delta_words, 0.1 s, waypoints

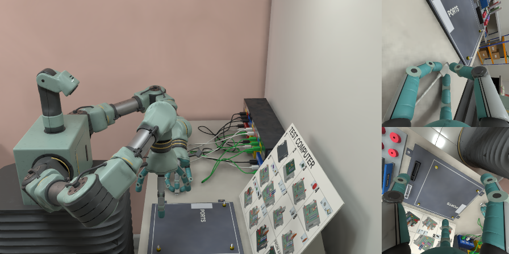R -81 641 960, 0 100 0, -2 0 100, 142, tips 0 -82 147, 71 41 147, -71 41 147. L -50 788 1229, -2 59 -81, -3 -81 -59, 19, tips 0 18 145, 16 -7 145, -16 -7 145. Base. Camera 805, 0 41 91, 100 0 0

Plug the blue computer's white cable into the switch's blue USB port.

R right 0 L down 2 ccw 1 close 19t500483491i478510487m522510487 B500500500
